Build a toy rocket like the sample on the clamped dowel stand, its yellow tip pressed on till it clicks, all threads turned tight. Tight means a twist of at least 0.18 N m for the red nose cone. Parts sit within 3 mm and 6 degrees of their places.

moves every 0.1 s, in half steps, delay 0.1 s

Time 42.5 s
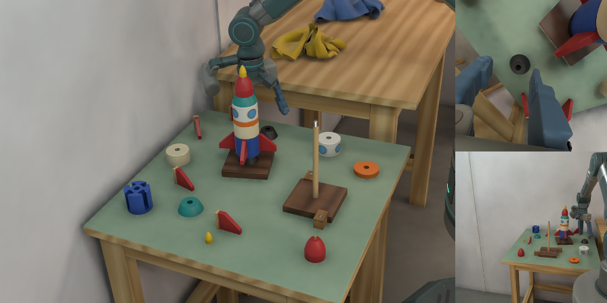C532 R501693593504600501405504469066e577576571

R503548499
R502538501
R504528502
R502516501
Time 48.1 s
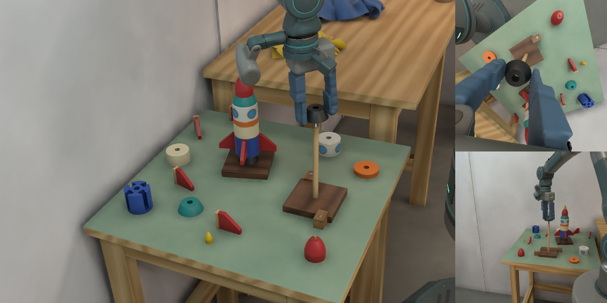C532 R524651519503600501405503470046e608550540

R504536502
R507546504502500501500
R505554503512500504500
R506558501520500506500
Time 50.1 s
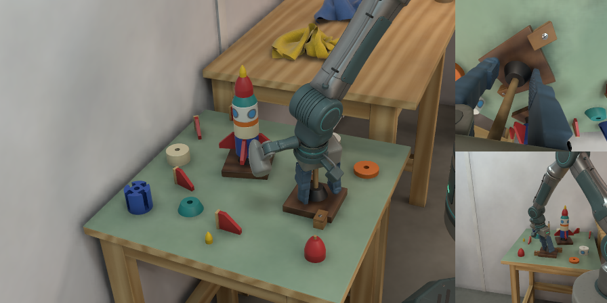C532 R525699519494597523405502469056e588565527

hold
R502504501
R499500497
R499494488
R497484476
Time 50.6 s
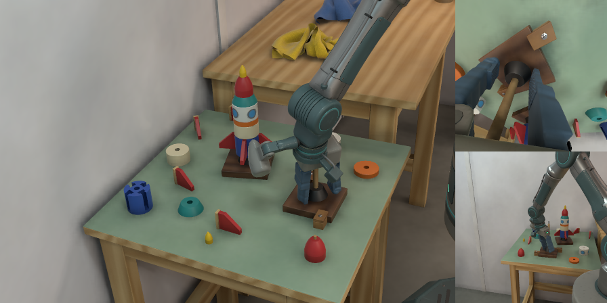C532 R524699519495597523405503470056e588566527

R491466461502494501500
R480450448504486502500
R463442446504476502500
R446440453505466503500
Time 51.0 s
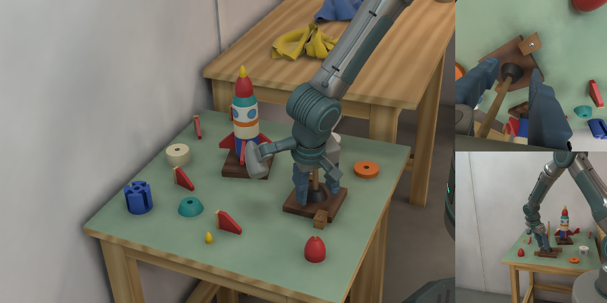C532 R522693511494597525406503465056e590565524

R425442467504456505500
R408444478506448506504
R394452495507440508500
R388462506506436510512
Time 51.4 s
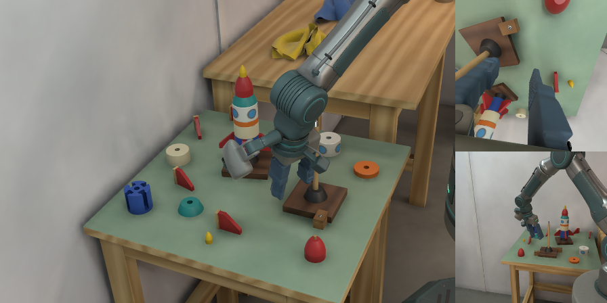C532 R507682503484595525421503439056e589567522

R391474517505436512500
R396480521504436514507
R403488525502440513500
R411494527501446512500
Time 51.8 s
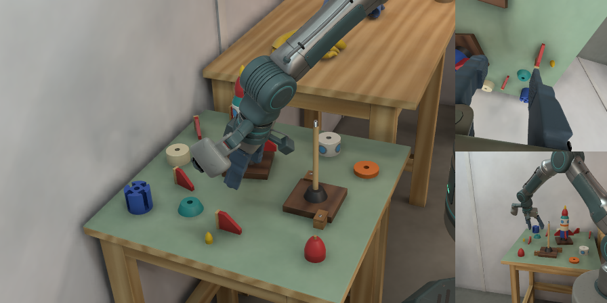C532 R484676505467593518456502410075e584571525

R419500529499450511500
R426504528499454511500
R430508529499460511500
R433512528498464508500
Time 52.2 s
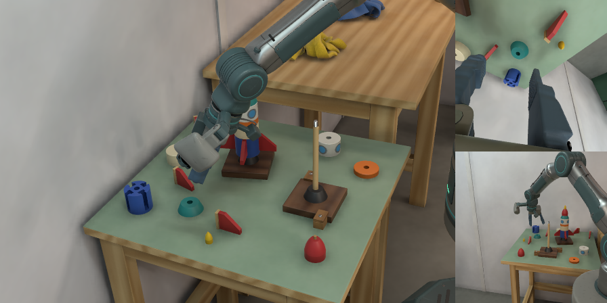C532 R466676511457590504492501400075e577575531

R434516530496464507500
R433518532496466507500
R435524533498470508500
R438528531499474506500
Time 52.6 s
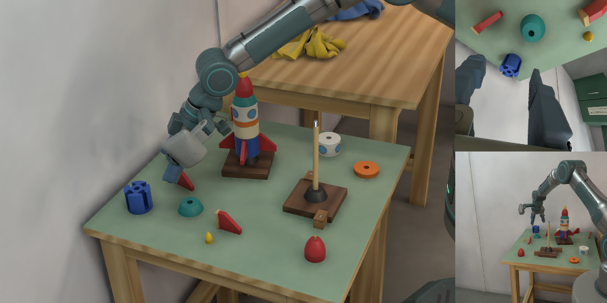C532 R452680517454588491518500402075e568584537

R459524521498484504500
R480514512498492504500
hold
hold
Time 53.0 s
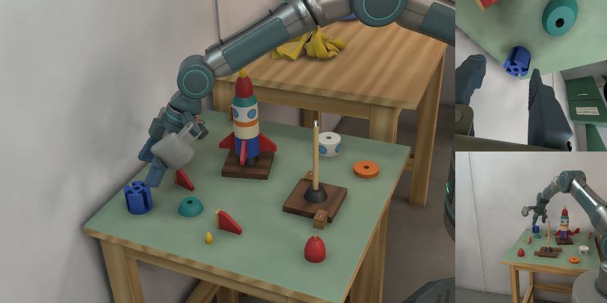C532 R442685521453587485531500405075e561595541

R502498501
hold
R500498500
R494506499
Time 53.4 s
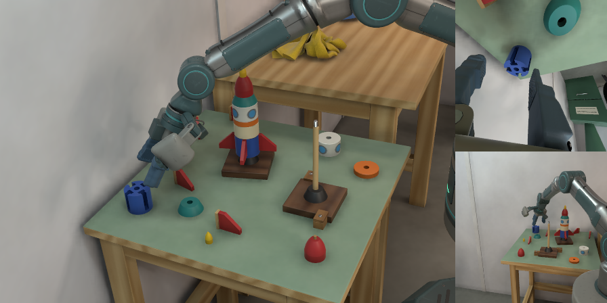C532 R442685521453587484531500405075e561595541

R486520497
R477540492
R473548490500500500500
R479542493
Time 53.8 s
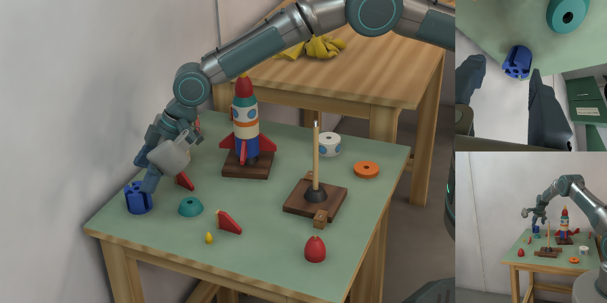C532 R438690520453587484531500405075e558601541

R485526499499500502485
R492510502499500502500
R495504504
hold
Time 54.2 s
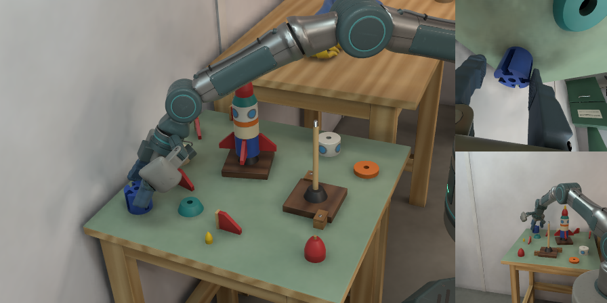C532 R434697519453587484531500405069e555610540

hold
hold
R504496502500500500488
hold
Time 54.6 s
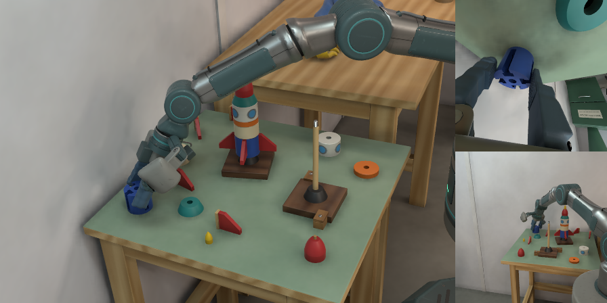C532 R434697520453587484531500405060e555611540

hold
hold
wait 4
R504494500
hold
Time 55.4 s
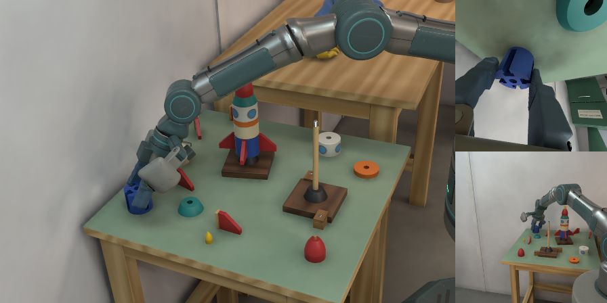C532 R434697520453587484531500405057e555611540

hold
hold
R506470501
R513440500
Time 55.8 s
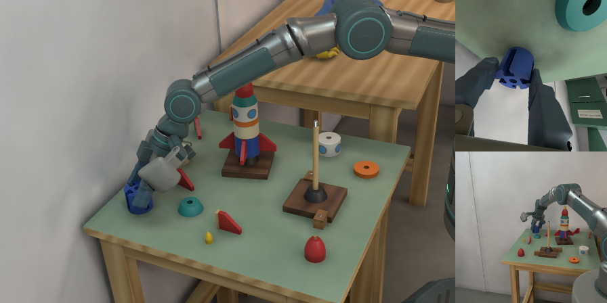C532 R434697520453587484531499405057e555610540

R529406502500510500500
R545392501500520500500
R559386500500528500500
R568394500501534498500
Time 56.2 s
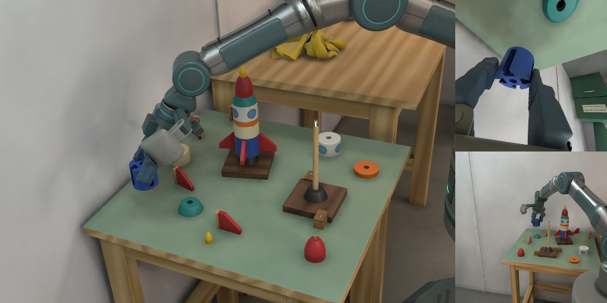C532 R440678520451586488522499402057e561596540

R577406500501538498500
R581414500503540499500
R586422501503540499500
R590430501501542498500
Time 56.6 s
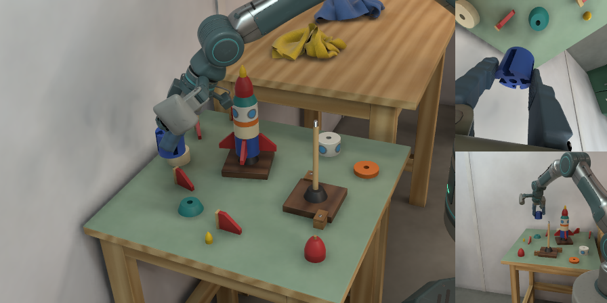C532 R456659520450586502495500400057e576575537

R598438500500544500500
R605442499500546500500
R612448499501548498500
R618456500501548498500
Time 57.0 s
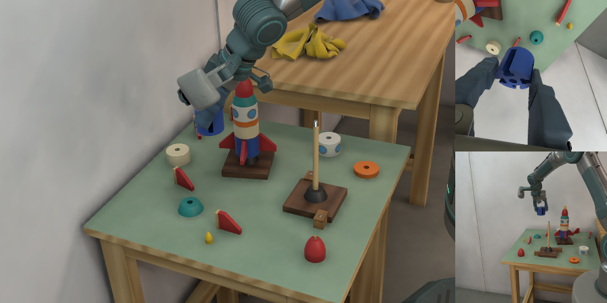C532 R476647519452586517465499406057e591561534

R624464498501546498500
R626472497501544498500
R626480497501542498500
R624490496501538498500
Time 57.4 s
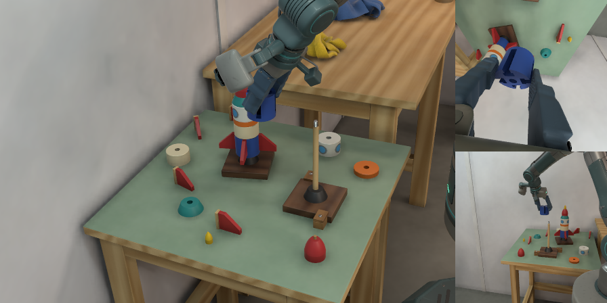C532 R501641519460586531437499422057e607552534

R616500496501530498500
R598508496502520496500
R562510499500512496500
R530508500499506497500
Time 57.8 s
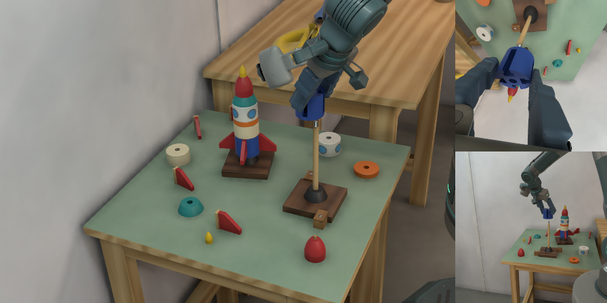C532 R523641518467586538424500435057e620547535

hold
hold
hold
R503504504
R502510505498500499500
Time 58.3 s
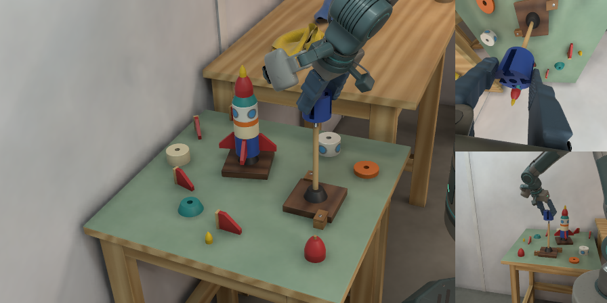C532 R524642518468587538423500436057e621547535

R501518503
R502524501
R503534499
R504546502
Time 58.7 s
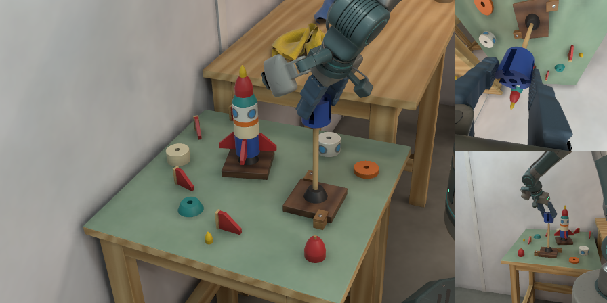C532 R524646518469587538423500436057e619547534

R504562502
R502572501
R503576499
R503576499
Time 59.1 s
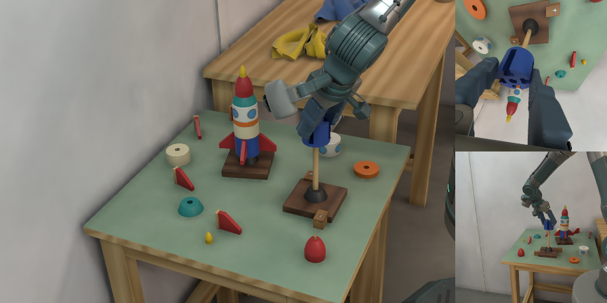C532 R524659518469587538423500436057e614550531

R504578500499500502500
R502578501
R504578502
R502572501
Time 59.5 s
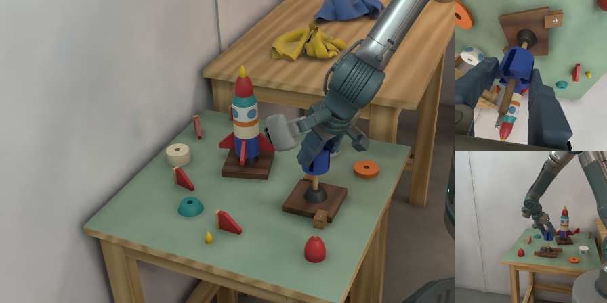C532 R524676518468587538423499437057e606554527

R504550500
R504524502
hold
R502500501500500500513
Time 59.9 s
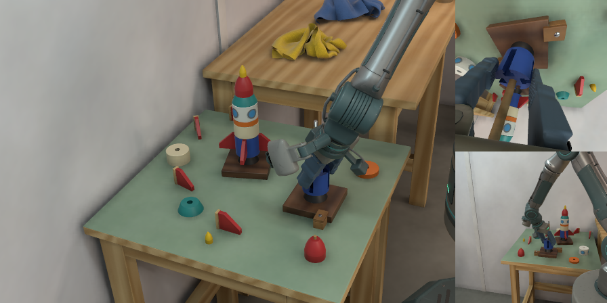C532 R524687518468587538423499436057e600559523

hold
hold
hold
R504498502
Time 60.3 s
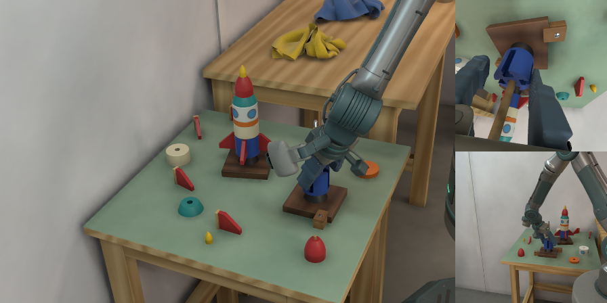C532 R524688518468587538423500436070e599559523

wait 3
R500494500
R498492495
R505486487
R512478477
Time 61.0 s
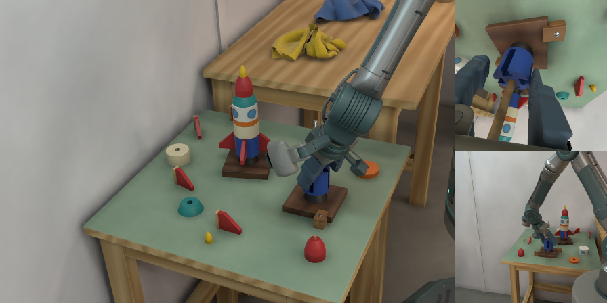C532 R524687518468587538423499436070e599559523

R517468459496496498500
R517462443494492494500
R506464433492488494500
R488472430490486493493
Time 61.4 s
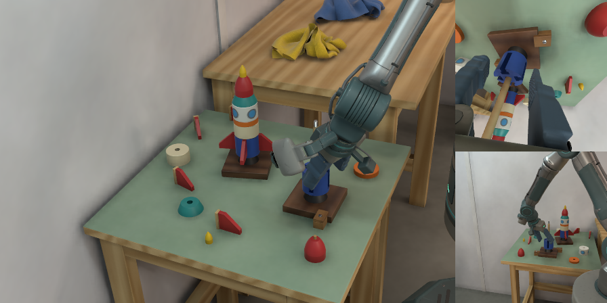C532 R526682510469588535425500434070e604557522

R468482437491484491500
R448492449490482490472
R426504465487480486500
R408510480485476485491
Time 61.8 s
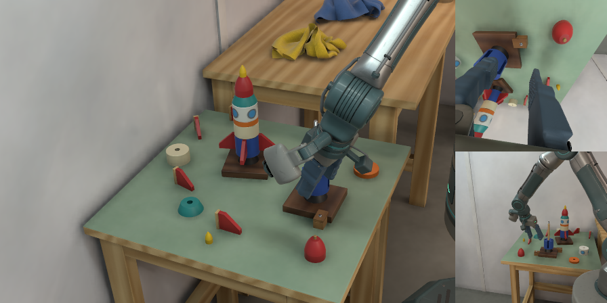C532 R520678496471592526433500426047e602559520

R397518497486474484500
R396522512488476484500
R401526524489480487500
R414526529491484491500
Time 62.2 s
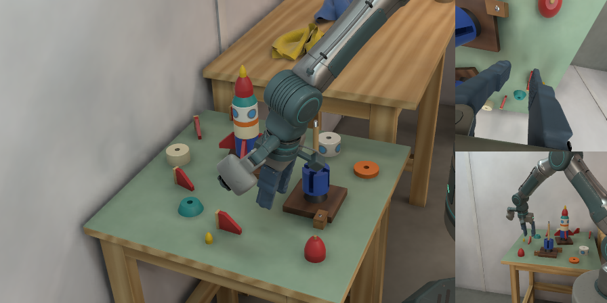C532 R500682494480597514446501416038e586570520

R447518524496490495500
R477510513
R495500504
R501498503499500502500
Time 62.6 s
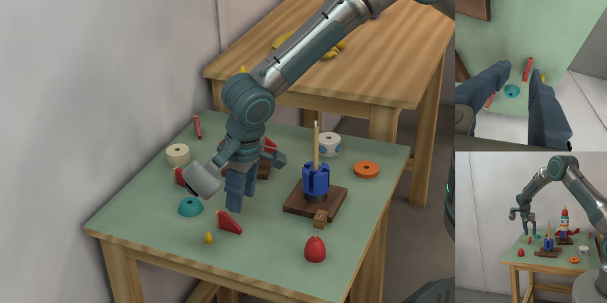C532 R487687499484598509453501412038e577578523

hold
hold
R499508502
R496520503
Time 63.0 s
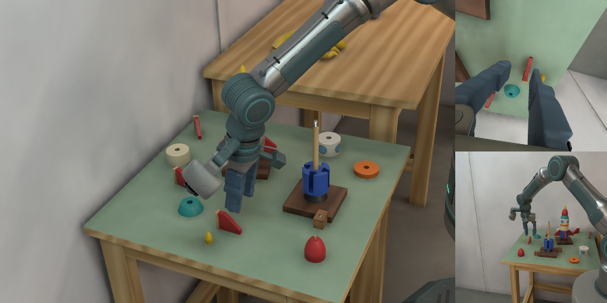C532 R487687499483598509453500412038e577579523

R494534503
R494540503
R494544506
R494544506
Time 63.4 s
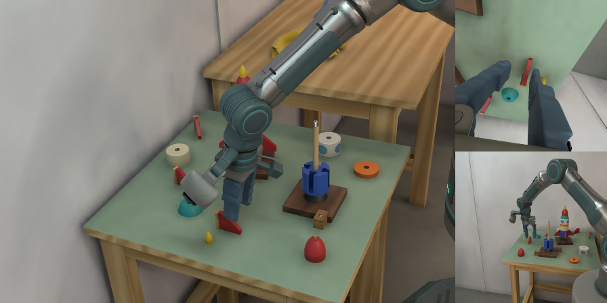C532 R485694499484598509453500412038e574582522

R497536505
R499526506499500502478
R501512507
R503504506500500500500
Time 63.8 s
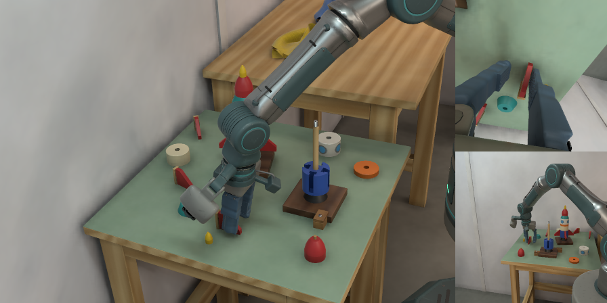C532 R484702500483598509453500412035e571587522

hold
hold
R502498501500500500484
hold
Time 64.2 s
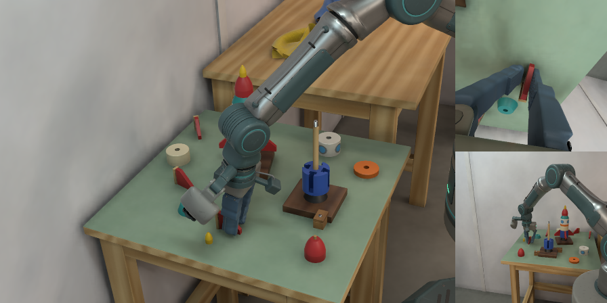C532 R484703501483598509453500412016e570587522

hold
hold
hold
hold
R507488499
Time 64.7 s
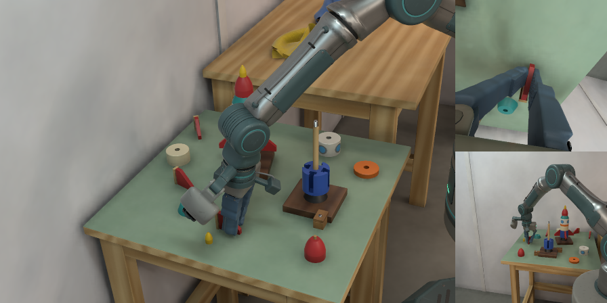C532 R484703501483598509453500412008e570587522

R517478498
R542460493
R567446488
R590438489
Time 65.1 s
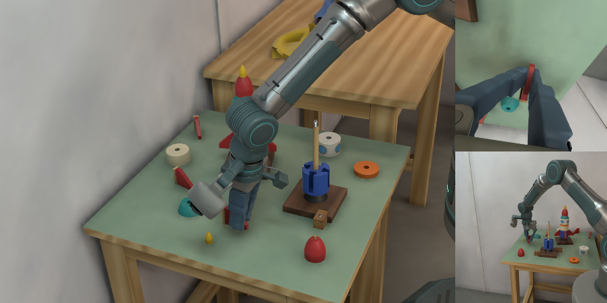C532 R489698500483598509453500412008e573583522

R600438490
R605438495501498498500
R605436499
R604434508501498498500
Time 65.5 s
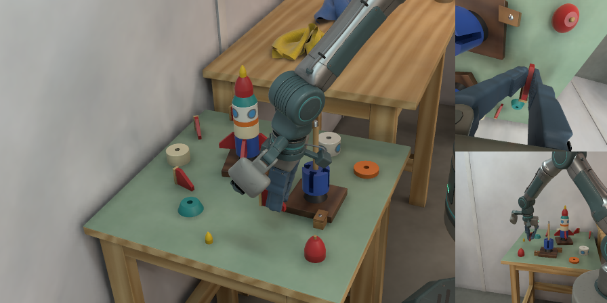C532 R510685498482598509454499411008e589566524

R601432515499496497500
R595430526
R589426534501498498500
R577424546501498498500
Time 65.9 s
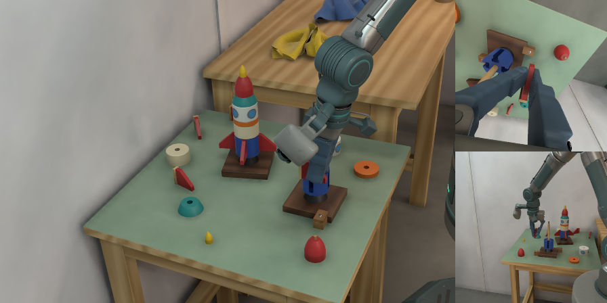C532 R530672502482598508456499410008e608553530

R566424555
R545438556
R526456548
R512478529
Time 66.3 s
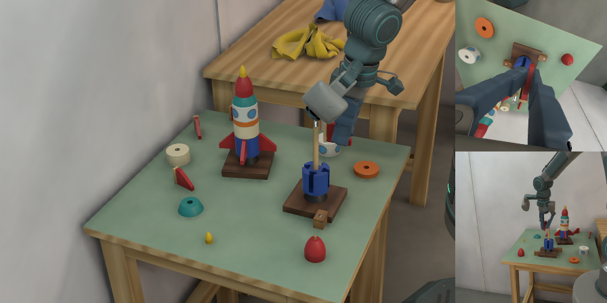C532 R541658513482598507457499410008e626544540

R504492514
hold
hold
hold
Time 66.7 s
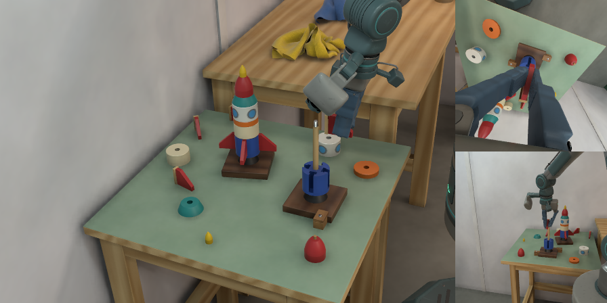C532 R542657515483598508457500410008e628544542

R498530504497504501500
R494566503497510501500
R492590502497508501500
R495586502
